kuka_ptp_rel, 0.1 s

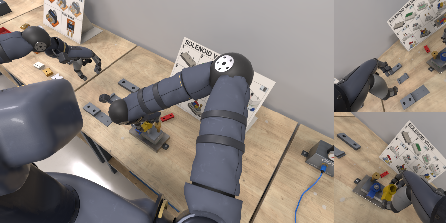R joints 109 5 -116 115 -110 84 -44, 441 9 132, -1 2 -100, 92 -39 -2, 29, tips 15 15 124, 15 74 125, 6 45 62, -10 43 56, -22 42 50. L joints 123 63 -119 108 95 -50 15, 543 254 250, 0 0 -100, -86 50 0, 38, tips 16 -20 124, 24 -73 125, 6 -74 125, -10 -40 66, -21 -39 60. Torso joints 759. Base. Camera 22 -191 799, 59 16 -79, 23 -97 -3

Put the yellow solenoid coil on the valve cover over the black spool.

R: PTP_REL {A1 -0.41, A2 -0.15, A3 -0.38, A4 -0.14, A5 -0.56, A6 -0.28, A7 0.01}
R: GRIP(14.8)
L: PTP_REL {A1 -0.03, A2 -0.02, A3 0.01, A4 -0.06, A5 0.04, A6 0.01, A7 -0.05}
L: GRIP(38.1)
